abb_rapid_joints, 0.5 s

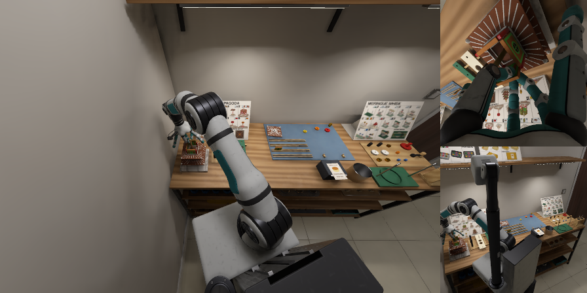R joints -16 49 75 -10 66 40, 655 130 1047, -13 -20 -97, 94 -34 -6, 4, tips 0 -9 146, 100 -32 140, 6 9 146, -5 8 146, -89 -29 145. Torso joints 821. Base. Camera 14 162 1761, 58 -22 -78, -35 -94 0
MoveAbsJ [-15.9,49.5,74.7,-9.5,66.4,40.0], vmax, fine, tool0;
g_MoveTo 3.6;
Set_thumb [0.0,-8.9,145.5];
Set_index [100.0,-32.4,140.0];
Set_middle [6.1,8.6,146.2];
Set_ring [-5.5,8.4,146.3];
Set_little [-88.7,-29.1,145.1];
Set_torso [821.1];
Set_base [0.0,0.0,0.0];

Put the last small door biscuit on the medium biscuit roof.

MoveAbsJ [-15.8,50.3,74.8,-9.3,65.4,39.9], vmax, fine, tool0;
g_MoveTo 0.0;
Set_thumb [2.0,6.1,135.5];
Set_index [99.9,-32.3,140.3];
Set_middle [-5.1,-4.1,135.4];
Set_ring [7.6,-6.6,133.3];
Set_little [-89.1,-29.1,145.1];
Set_base [-0.1,-0.1,0.0];
